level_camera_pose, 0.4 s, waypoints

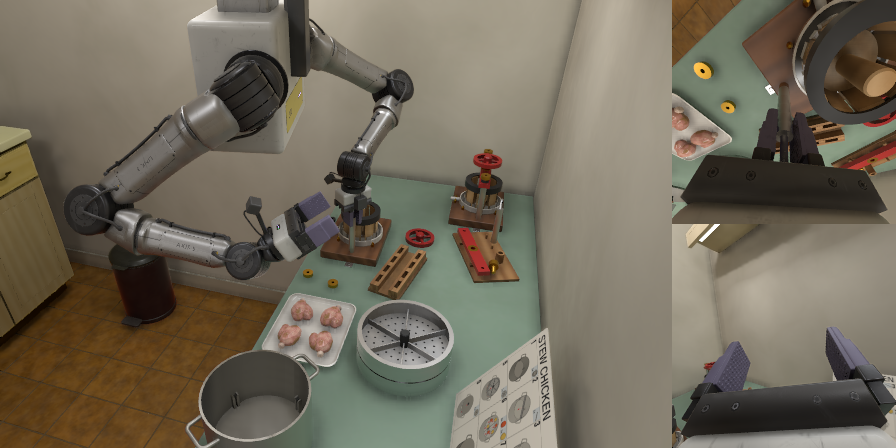R -21 500 812, 85 -49 19, 17 -9 -98, 94. L 49 791 1254, 0 100 0, 85 0 53, 18. Base. Camera 1757, 0 54 84, 100 0 0
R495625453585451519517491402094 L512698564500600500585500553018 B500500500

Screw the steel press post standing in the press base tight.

L512698564500600500600500495033
